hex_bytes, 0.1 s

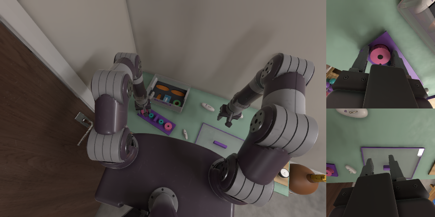R 346 795 320, 0 100 1, 97 0 -25, 41. L -126 917 425, 0 100 0, 99 0 13, 58. Base. Camera 1721, 0 90 44, 100 0 0

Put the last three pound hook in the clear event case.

8008008008008008008FF8018017CF800800800636800800800
